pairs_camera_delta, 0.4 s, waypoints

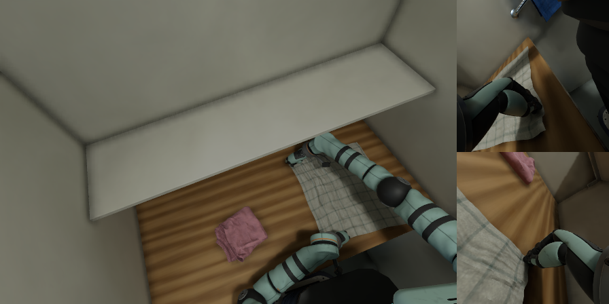R 282 57 1095, 5 38 92, -99 17 -1, 0, tips 11 41 103, 18 36 103, 3 38 105. L 398 337 910, 11 51 85, -84 51 -20, 0, tips 11 -46 101, 17 -38 103, 3 -40 104. Base. Camera 1003, -11 -51 -85

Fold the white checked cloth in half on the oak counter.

R: position x=-2 y=-3 z=-9 rotation rx=+0.0 ry=+0.4 rz=+0.2 thumb thumb_x=+6 thumb_y=+31 thumb_z=-20 index index_x=-4 index_y=-19 index_z=-12 middle middle_x=+1 middle_y=-11 middle_z=-7 | L: position x=-5 y=-6 z=-9 rotation rx=+0.0 ry=-0.2 rz=-0.5 thumb thumb_x=+7 thumb_y=-25 thumb_z=-17 index index_x=-2 index_y=+18 index_z=-11 middle middle_x=+2 middle_y=+11 middle_z=-7 | base forward=+0 left=+1 turn_left=+0.0
